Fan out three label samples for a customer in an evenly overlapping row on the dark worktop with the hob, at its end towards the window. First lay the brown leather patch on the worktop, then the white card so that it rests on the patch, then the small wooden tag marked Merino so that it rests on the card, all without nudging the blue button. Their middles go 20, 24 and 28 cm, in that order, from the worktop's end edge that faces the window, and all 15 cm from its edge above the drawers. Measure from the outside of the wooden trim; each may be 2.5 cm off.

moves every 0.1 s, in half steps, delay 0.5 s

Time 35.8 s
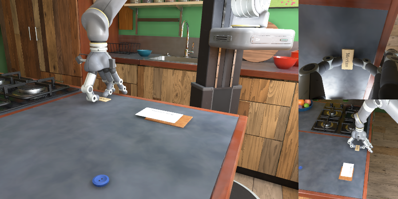C516 R457557450501600501547499588027t500472657i530614666m500522660r470614666e527418445

R510478492
R521472482
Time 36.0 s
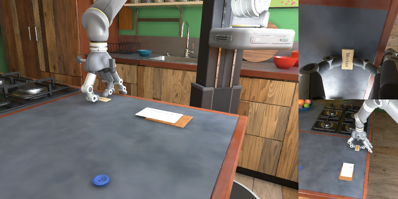C516 R457557450501600501547499588027t500472657i530613667m500522660r470613667e527418445

R533470473
R549470458e539462483
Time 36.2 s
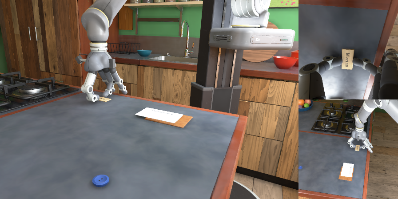C516 R458557450501600501547499588026t500472658i530614666m500522660r470614666e527418445

R566472446e549460477
R574480440e552466471
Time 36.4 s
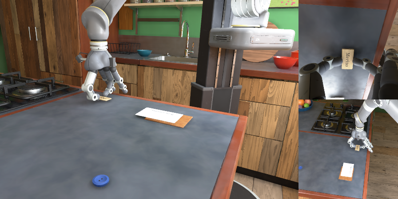C516 R458556449501600501547498588026t500472658i530614666m500522660r470614666e528417445

R575488438e551472469
R572494439e548478470
